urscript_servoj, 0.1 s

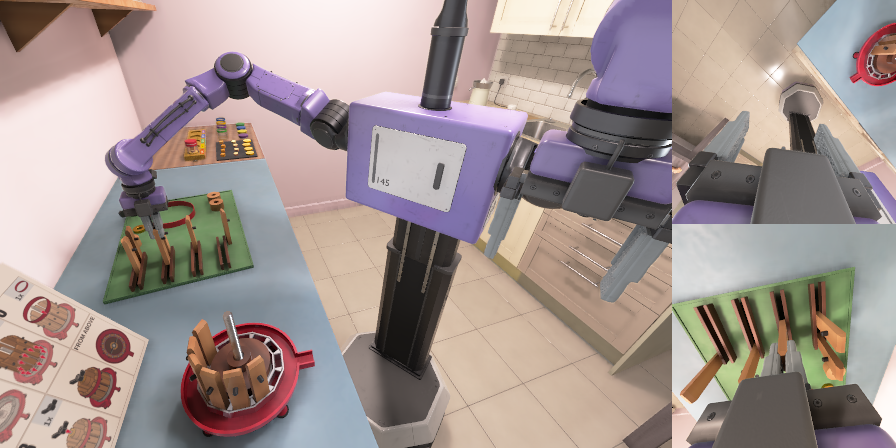R joints 154 64 -5 88 -43 -71 -44, 449 -560 983, 1 0 -100, 86 -52 1, 10. L joints 152 61 60 114 -8 -130 96, 389 259 1267, 0 0 -100, 0 -100 0, 94. Torso joints 829. Base. Camera 710 216 1468, -68 -48 -56, -59 81 2
servoj([2.6860, 1.1209, -0.0787, 1.5293, -0.7432, -1.2425, -0.7627]) # right
rq_move(227) # right
servoj([2.6553, 1.0625, 1.0486, 1.9810, -0.1315, -2.2626, 1.6737]) # left
rq_move(0) # left
set_torso([0.829])
set_base([0.000, 0.000, 0.0000])

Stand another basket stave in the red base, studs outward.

servoj([2.8328, 1.0257, -0.1570, 1.6922, -0.7072, -1.2519, -0.5858]) # right
rq_move(254) # right
servoj([2.6569, 1.0627, 1.0479, 1.9781, -0.1288, -2.2658, 1.6732]) # left
set_torso([0.828])
set_base([0.000, 0.000, 0.0001])
